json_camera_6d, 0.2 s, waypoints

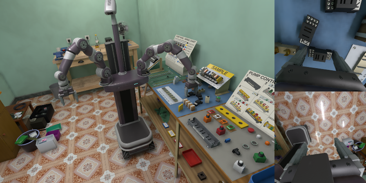R -522 81 1223, 10 86 51, -94 24 -22, 94. L 469 22 1367, 10 85 51, -94 25 -23, 86. Base. Camera 776, -10 -86 -51
{"right": {"position": [-0.522, 0.081, 1.223], "rotation": [0.314, 0.457, -0.832, -0.944, 0.244, -0.222], "gripper": 0.094}, "left": {"position": [0.469, 0.022, 1.367], "rotation": [0.321, 0.455, -0.831, -0.941, 0.250, -0.227], "gripper": 0.086}, "base": [0.000, 0.000, 0.000]}

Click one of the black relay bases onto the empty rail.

{"right": {"position": [-0.523, 0.081, 1.222], "rotation": [0.314, 0.456, -0.833, -0.944, 0.244, -0.222], "gripper": 0.094}, "left": {"position": [0.469, 0.022, 1.367], "rotation": [0.321, 0.455, -0.831, -0.941, 0.250, -0.227], "gripper": 0.046}, "base": [-0.001, 0.000, 0.000]}
